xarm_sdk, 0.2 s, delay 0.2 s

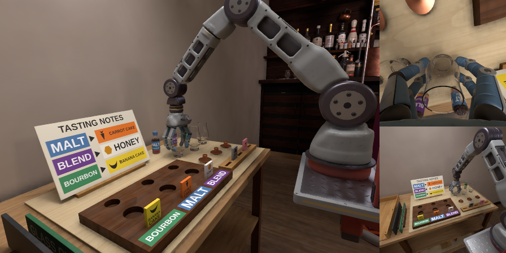R 871 16 57, 1 0 -100, 30 96 1, 51, tips 19 -33 146, 18 34 147, -18 34 146, -18 -33 146. Base. Camera 361 754 336, 51 -84 -21, -86 -51 -3
arm.set_servo_cartesian([871.5, 15.8, 57.5, 179.7, 0.2, 162.8])
arm.set_gripper_position(344)
arm.move_thumb(18.5, -33.4, 146.2)
arm.move_index(18.4, 33.6, 146.5)
arm.move_middle(-18.4, 33.5, 146.4)
arm.move_ring(-18.4, -33.4, 146.2)
base.move(0.0, 0.0, 0.0)

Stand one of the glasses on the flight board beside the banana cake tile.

arm.set_servo_cartesian([870.6, 18.2, 69.3, 179.7, 0.2, 163.1])
arm.set_gripper_position(231)
arm.move_thumb(18.5, -15.9, 142.2)
arm.move_index(18.4, 9.0, 139.7)
arm.move_middle(-18.4, 9.0, 139.6)
arm.move_ring(-18.4, -8.9, 139.7)
